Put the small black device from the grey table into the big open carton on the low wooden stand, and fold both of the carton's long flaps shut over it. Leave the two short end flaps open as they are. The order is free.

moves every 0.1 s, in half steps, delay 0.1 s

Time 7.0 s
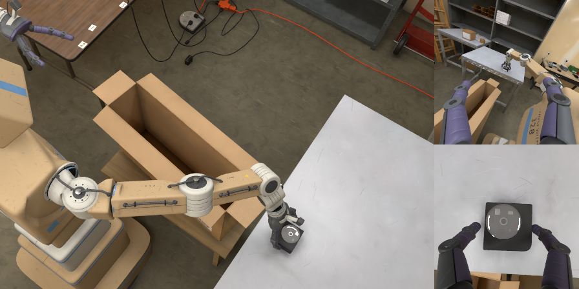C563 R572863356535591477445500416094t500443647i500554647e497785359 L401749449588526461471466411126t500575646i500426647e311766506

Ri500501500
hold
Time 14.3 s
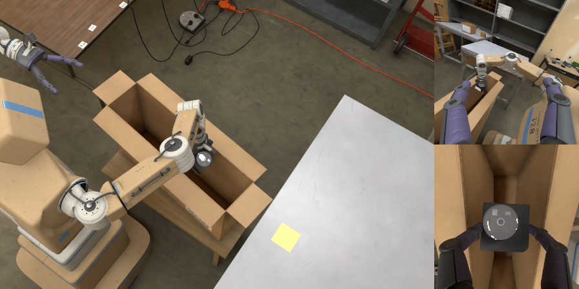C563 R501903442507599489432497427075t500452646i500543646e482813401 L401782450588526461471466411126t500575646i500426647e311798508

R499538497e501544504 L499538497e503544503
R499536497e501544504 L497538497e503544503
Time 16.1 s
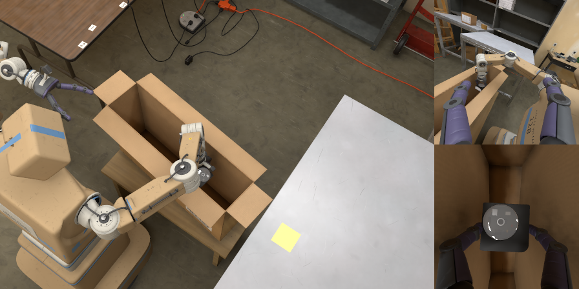C563 R501942441506599489432496427075t500452646i500543646e488853401 L401821450588526461471466411126t500575646i500426647e314835511

R498540499e505550504 L499542497e504548506
R498542499e505550504 L498544499e506548508
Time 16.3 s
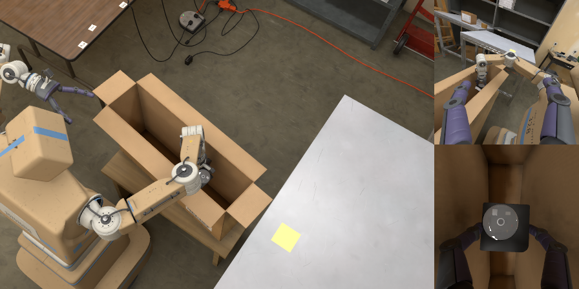C563 R501947441506599489432496427075t500452646i500543646e489861400 L401826450588526461471466411126t500575646i500426647e315841511

R499540497e505548504 L498542499e506546506
R499536497e506544502 L497538497e506544506
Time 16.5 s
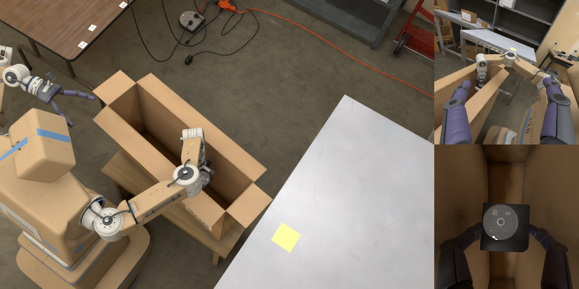C563 R501951442506599489432496427075t500452646i500543646e490863400 L401830450588526461471466411126t500575646i500426647e315844512

R499538497e507544505 L497538497e506544506
R496544499e507548505 L497544497e506548508
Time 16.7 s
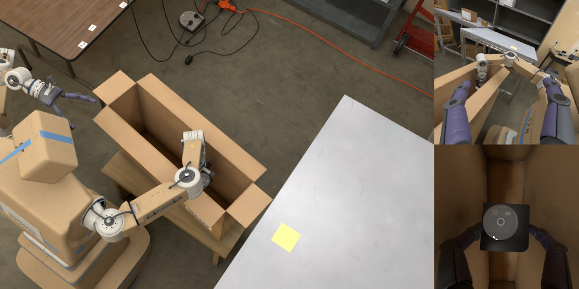C563 R501955441506599489432496427075t500452646i500543646e491868400 L401834450588526461471466411126t500575646i500426647e315848512

R498544499e507548505 L500548500497500501500e507552509
R498536499e508544503 L504546506e507554509
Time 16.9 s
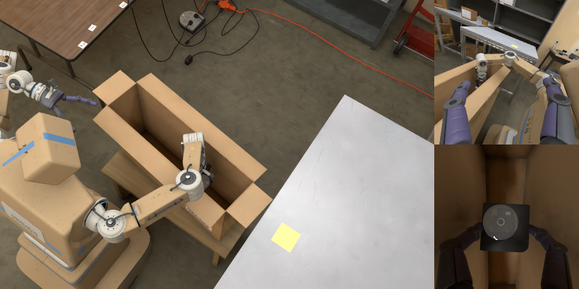C563 R501960441506599489432496427075t500452646i500543646e492873400 L401839450588526461471466411126t500575646i500426647e316852513

R499532497e508542501 L506544508497500503500e509554510
R498526499e508536503 L504534508e509546510
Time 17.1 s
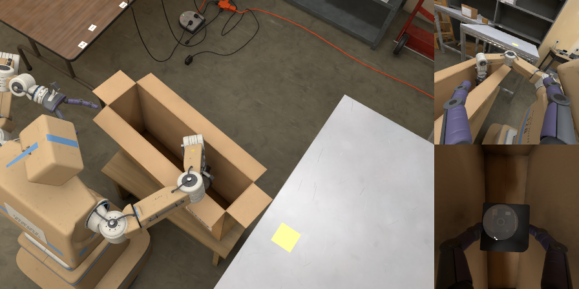C563 R501964441506599489432496427075t500452646i500543646e493877400 L401844450588526461471465411126t500575646i500426647e317857514

R498518499e502526505 L502526505497500501500
R499510497e500518500 L501518503
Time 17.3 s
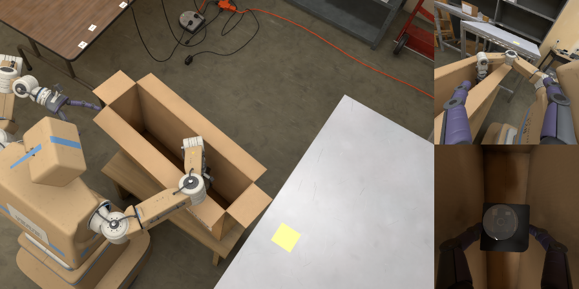C563 R501968442506599489432496427075t500452646i500543646e494882400 L402849452588527461471463411126t500575646i500426647e318863515

L500510500
R499502497501500498500
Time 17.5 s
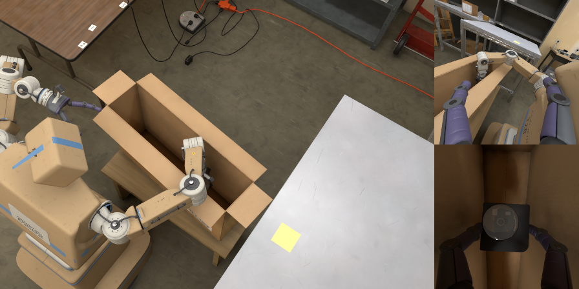C563 R501969442506599489432497427075t500452646i500543646e495882400 L402850452588526460471463412126t500575646i500426647e318864515

hold
hold
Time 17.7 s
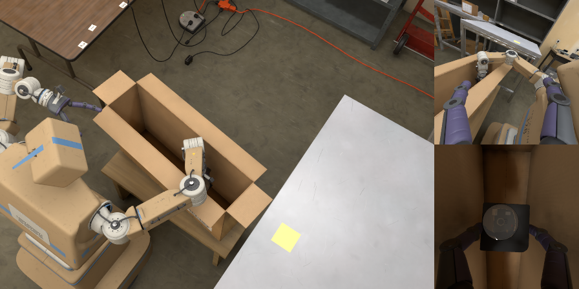C563 R501969442507599489432497427075t500452646i500543646e495883400 L402851452588526460471463412126t500575646i500426647e318864515

hold
R498498499e496494505
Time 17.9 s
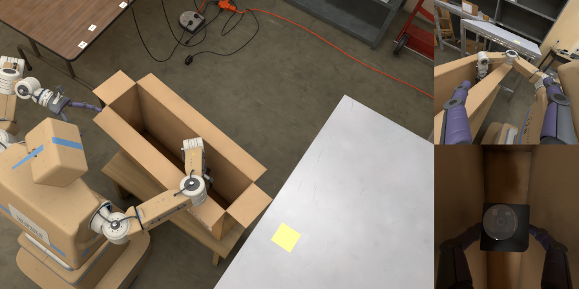C563 R501969442507599490432497427075t500452646i500543646e495883399 L402851452588526460472463412126t500575646i500426647e318864515

Re493476508
Re490464511
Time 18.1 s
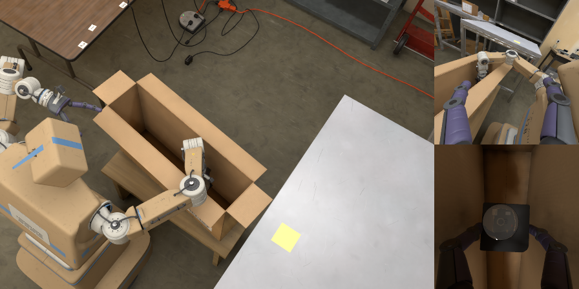C563 R501969442507599490432497427075t500452646i500543646e495882400 L402851452588526460472463412126t500575646i500426647e318864515

Re487458514
Re485462514
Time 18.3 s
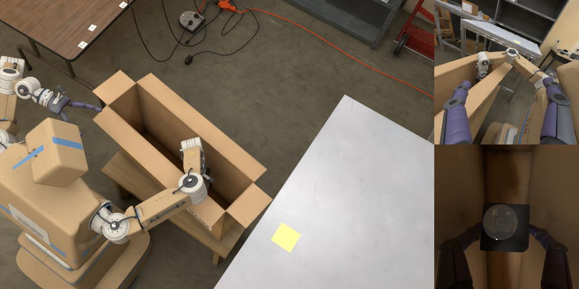C563 R501969442507599490432497427075t500452646i500543646e493876401 L402851452588526460472463412126t500575646i500426647e318864515

Re484464516
Re481462519
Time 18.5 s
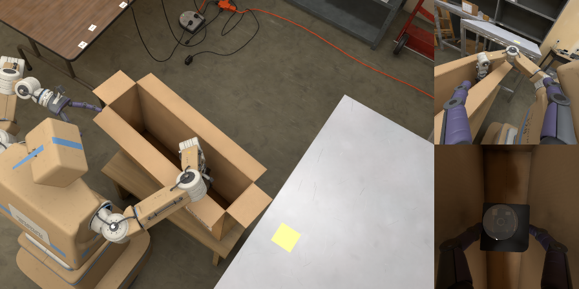C563 R501969442507599489432497427075t500452646i500543646e492872402 L402851452588526460472463412126t500575646i500426647e318864515

Re478460520
Re481472517
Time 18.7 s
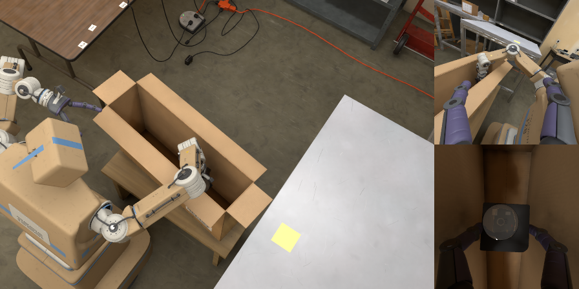C563 R501969442507599489432497427075t500452646i500543646e491870403 L402851452588526460472463412126t500575646i500426647e318864515

hold
hold
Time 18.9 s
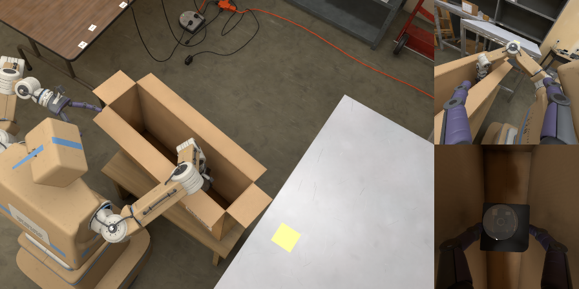C563 R501969442507599489432497427075t500452646i500543646e489866405 L402851452588526460472463412126t500575646i500426647e318864515

hold
R497514497
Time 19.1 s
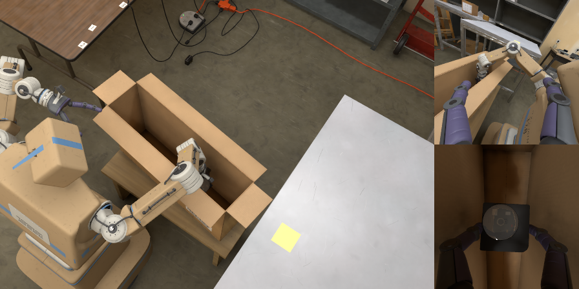C563 R501969442507599490431497427075t500452646i500543646e489866405 L402851452588526460472463412126t500575646i500426647e318864515

R494532494e509538503
R493552491e514558503
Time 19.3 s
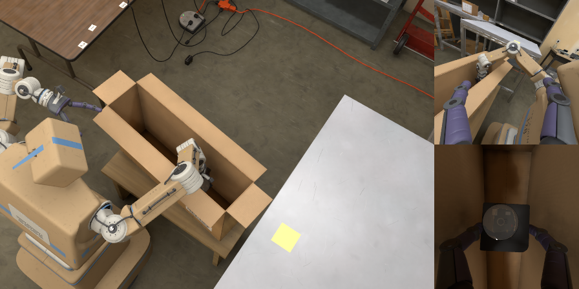C563 R501972441507599489432497427075t500452646i500543646e489869405 L402851452588526460472463412126t500575646i500426647e318864515

R493560489e513566498
R495554490e511562499
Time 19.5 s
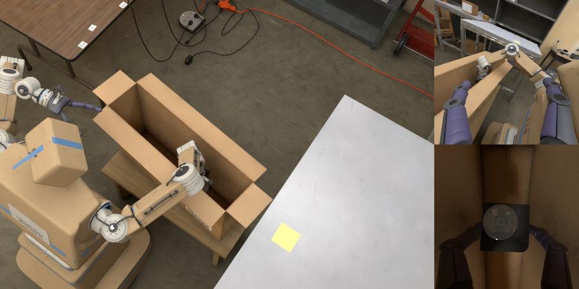C563 R500978441507599489432497427075t500452646i500543646e491876404 L402851452588526461472463412126t500575646i500426647e318865515

R495536490e508546496
R493526489502502501500e506532494
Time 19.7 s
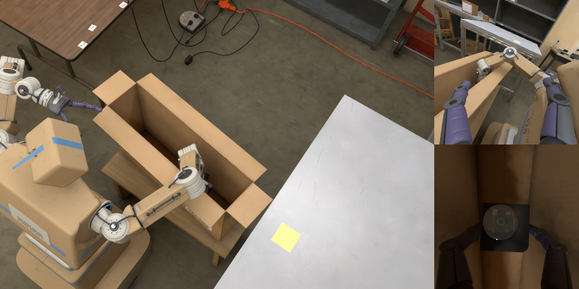C563 R500982440507599489432497427075t500452646i500543646e492878404 L402851452588526461472463412126t500575646i500426647e318864515

R489518488502504501500e505524498
R486512485500504500500e505520491
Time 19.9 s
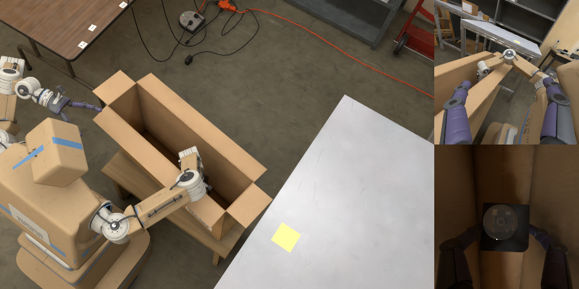C563 R499985439507599490431497427075t500452646i500543646e492882403 L402851452588526460472463412126t500575646i500426647e318864515

R484506480500504500500e508516488
R484506478500506500500e509518486
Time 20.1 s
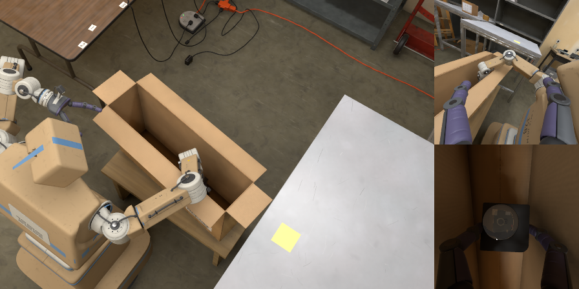C563 R498987438506599490430497429075t500452646i500543646e493884402 L402851452588526460472463412126t500575646i500426647e318864515

R484508480500506500500
R485512482500506500500
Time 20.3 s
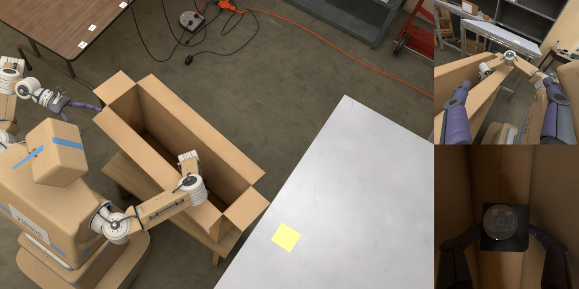C563 R496988435506599489429497430075t500452646i500543646e494885400 L402851452588526460472463412126t500575646i500426647e318865515

R485514482501506498500
R485516482
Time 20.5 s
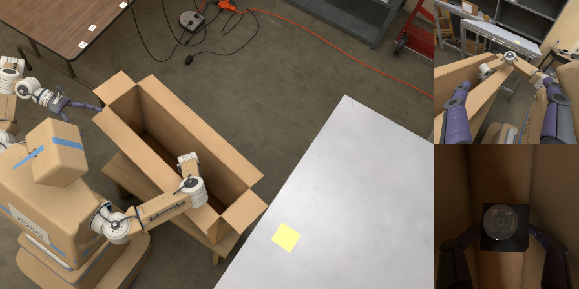C563 R495989434506599489427497431075t500452646i500543646e495886399 L402851452588526460472463412126t500575646i500426647e318864515

R486516485502504501500
R488518485502506501500
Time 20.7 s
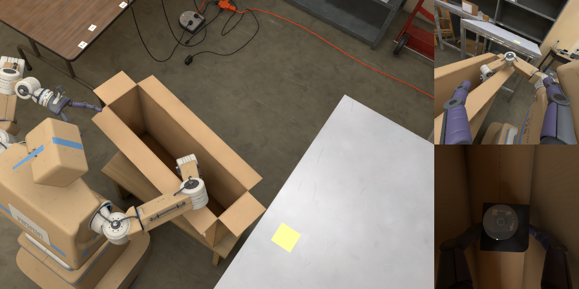C563 R493992432506599489426497433075t500452646i500543646e496888398 L402851452588526460472463412126t500575646i500426647e318865515

R487518487
R487516487501504498500
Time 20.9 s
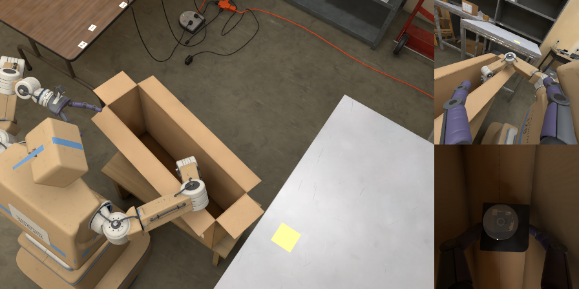C563 R492994430505599489424497435075t500452646i500543646e496890397 L402851452588526460472463412126t500575646i500426647e318865515

R488516485500504500500
R490518486500504500500
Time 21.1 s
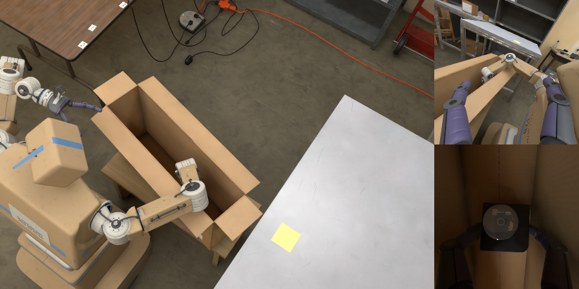C563 R491996429505599489423497436075t500452646i500543646e496891397 L402851452588526460472463412126t500575646i500426647e318865515

R489516488501504498500
R492508493
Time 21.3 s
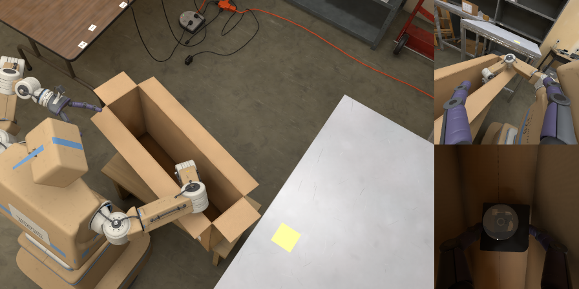C563 R490998428505599489423497437075t500452646i500543646e496892397 L402851452588526460472463412126t500575646i500426647e318865515

hold
hold
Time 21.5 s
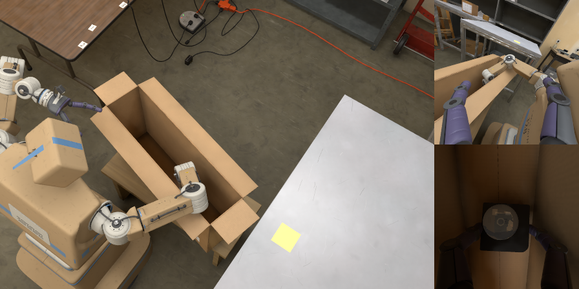C563 R489999427505599489422497437075t500452646i500543646e496893397 L402851452588526460472463412126t500575646i500426647e318865515

R498496499500500500500
hold
Re493488514
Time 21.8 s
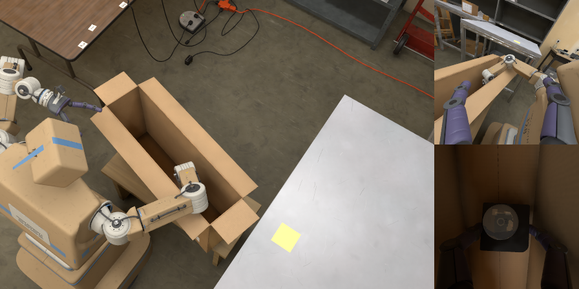C563 R489999427505599489422497437075t500452646i500543646e496893397 L402851452588526460472463412126t500575646i500426647e318865515

Re490474524
Re487468531
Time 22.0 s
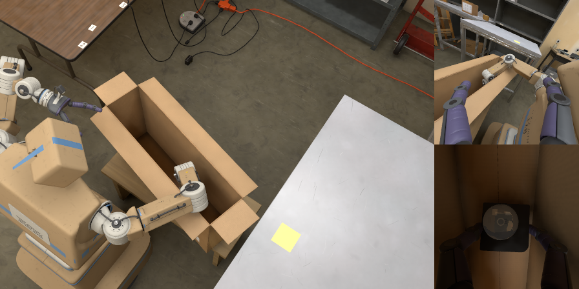C563 R489999427505599489422497437075t500452646i500543646e495890399 L402851452588526460472463412126t500575646i500426647e318864515

Re485468531
Re483472530
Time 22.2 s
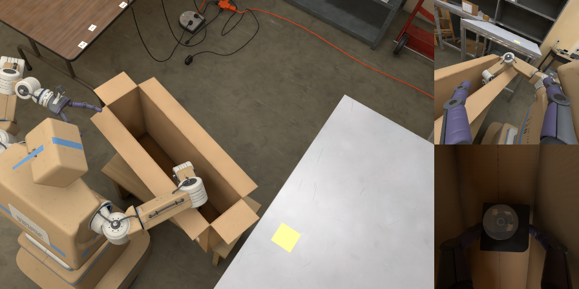C563 R489999427505599489422497438075t500452646i500543646e494889400 L402851452588526460472463412126t500575646i500426647e318865515

Re486480523
hold
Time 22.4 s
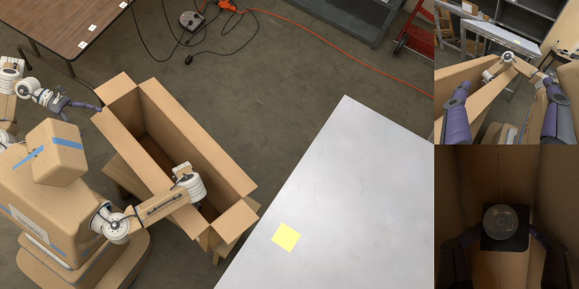C563 R489999427505599489422497438075t500452646i500543646e493885403 L402851452588526460472463412126t500575646i500426647e318864515

hold
R502500507
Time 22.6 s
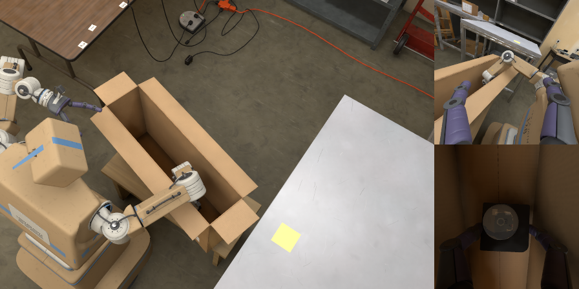C563 R489999427505599489422497438075t500452646i500543646e492884404 L402851452588526460472463412126t500575646i500426647e318865515

R503502516500496500500
R502508520e492520510
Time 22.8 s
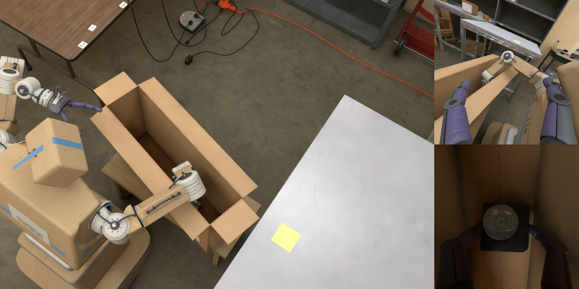C563 R490999428505599489422497437075t500452646i500543646e492884404 L402851452588526460472463412126t500575646i500426647e318865515

R502512518503496499500e495528509
R502512511e496526505
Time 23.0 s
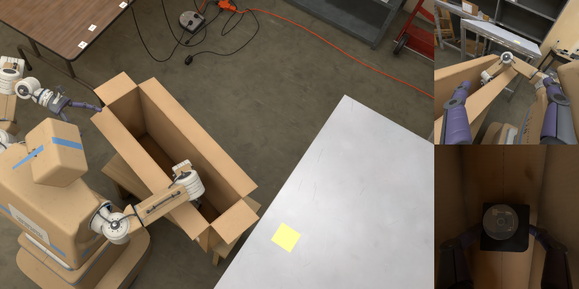C563 R490999431505599489423497436075t500452646i500543646e491887406 L402851452588526460472463412126t500575646i500426647e318865515

R500510506e496522505
R501506503500500500500e497516503
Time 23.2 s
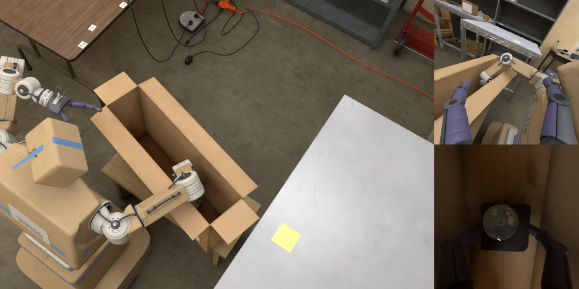C563 R490999432506599489424498436075t500452646i500543646e491889406 L402851452588526460472463412126t500575646i500426647e318864515

hold
R501500498
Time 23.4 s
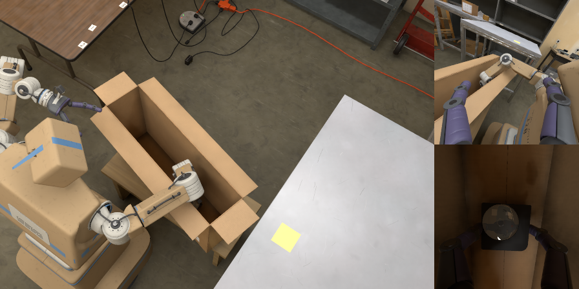C563 R490999432506599489424498435075t500452646i500543646e490889406 L402851452588526460472463412126t500575646i500426647e318865515

hold
R500496500500500500500
hold
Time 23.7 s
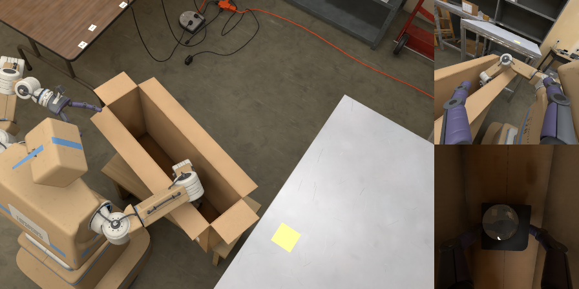C563 R490999432506599489424498435075t500452646i500543646e490890406 L402851452588526460472463412126t500575646i500426647e318865515

hold
R499498497
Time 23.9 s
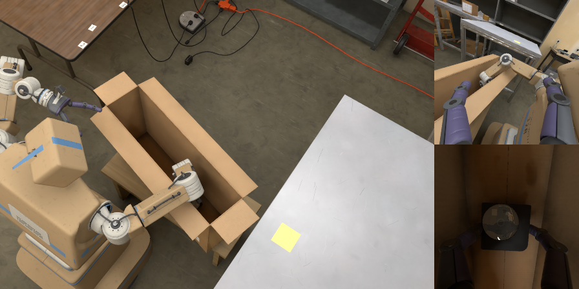C563 R490999432507599489424498436075t500452646i500543646e490889406 L402851452588526460472463412126t500575646i500426647e318865515

R498496499500500500500
hold
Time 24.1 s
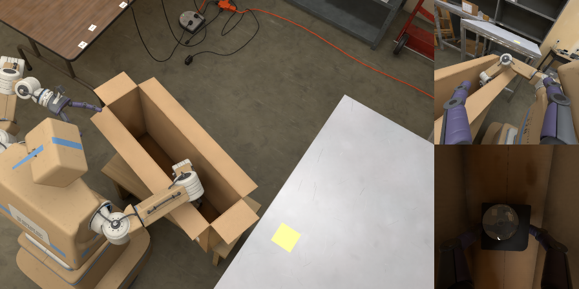C563 R490999432507599489424498436075t500452646i500543646e490889406 L402851452588526460472463412126t500575646i500426647e318865515

hold
hold
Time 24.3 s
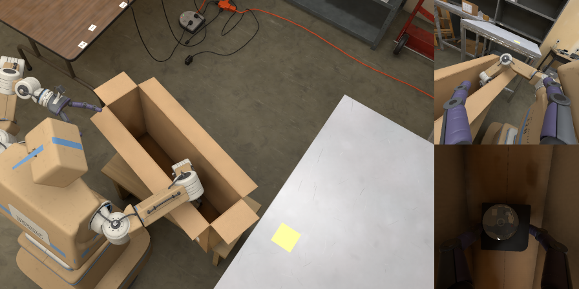C563 R490999432507599489423498436075t500452646i500543646e490889407 L402851452588526460472463412126t500575646i500426647e318865515

Rt500533494i500455486 L498498499t500499500i500501500
Rt500516499i500477497 L502502507497498501500t500488500i500512500
R501498498t500499500i500500501 L505506517496496505500i500512500
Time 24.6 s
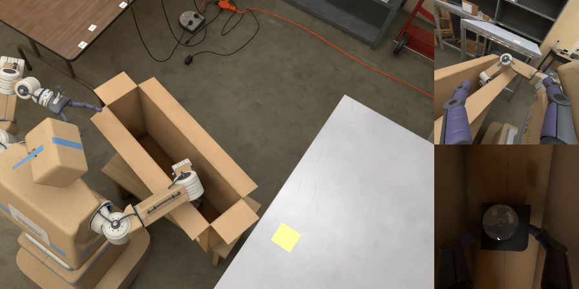C563 R490999432507599489423498436075t500452646i500543646e490889407 L402851452588526461472463412126t500574646i500427647e318865515

Rt500498500i500502500 L509512529494494506500t500489500i500511500
Rt500496500i500503500 L512518540493492508500t500493500i500511500
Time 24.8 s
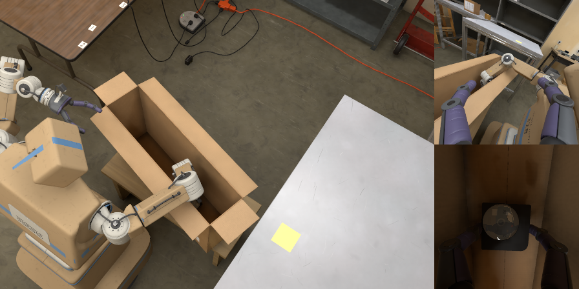C563 R490999432507599489424498436078t500450646i500545647e490889407 L403852455588528461474460412110t500564646i500437647e318865515

Rt500493500i500508499 L514522551490490509500t500494500i500511500
R498496499i500509500 L516524556490488511500t500495500i500511500
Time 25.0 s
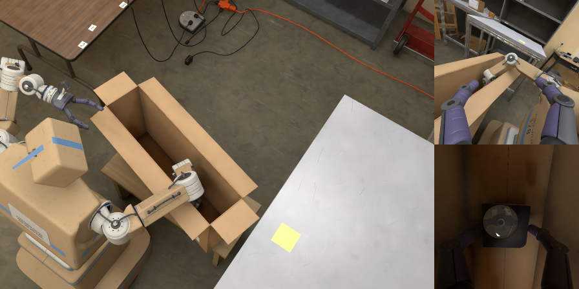C563 R490999432507599489424498436082t500448646i500547647e490890406 L405855460588529463478457413100t500559647i500443647e317868516

Rt500499500i500506500 L518528563489488513500t500494500i500511500
Ri500502500 L519528566489486513500t500493500i500511500
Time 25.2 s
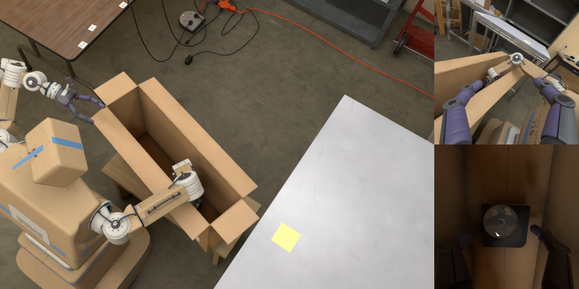C563 R490999432507599489424498436093t500444646i500553647e490889406 L407858466588532466483452414090t500556646i500449647e316870516

L520528564489486513500t500492500i500511500
R499496497 L519528562489486513500t500492500i500504500
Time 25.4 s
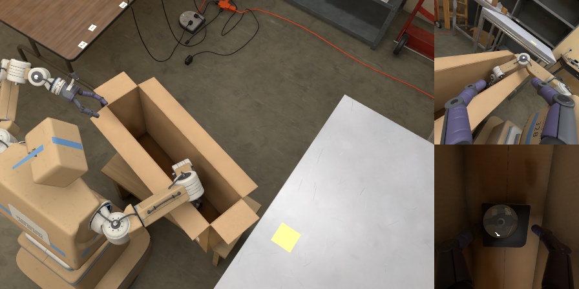C563 R490999432507599489424498436091t500445646i500554647e490889406 L409861473588534468490448415079t500552646i500456647e315872517

R499484497t500501500e505498491 L518528563489486513500t500492500i500505500
R499466497501500503500e513492481 L519528566489486513500t500492500
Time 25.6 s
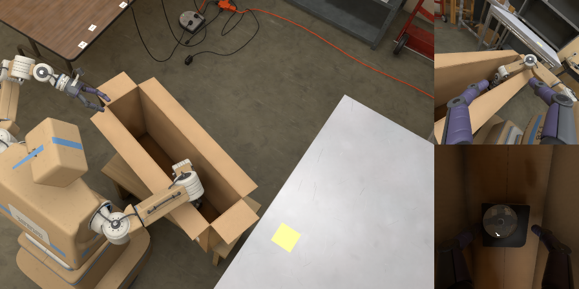C563 R490999432507599489424498436091t500446646i500553647e490889406 L411864480588538471496444417071t500547646i500459647e315874517

R499440497e519480470 L520528564489486513500t500504500i500502500
R499418497e520474467 L520528564489486513500t500494499i500515498e496498501
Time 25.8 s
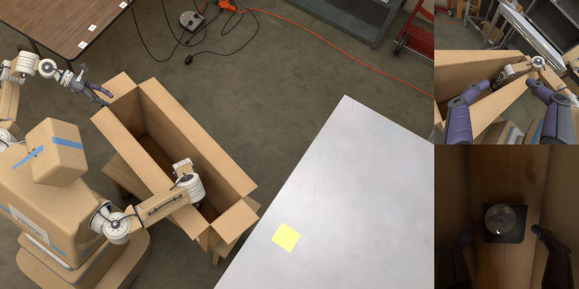C563 R490998432506599489424497436090t500446646i500553647e492888404 L413868487587541473503441419064t500542646i500461647e315875517

R501400498e517458470 L520528564489486513500t500496500i500501500e498492499
R499394497498500499500 L519526566489486513500t500490499i500510498
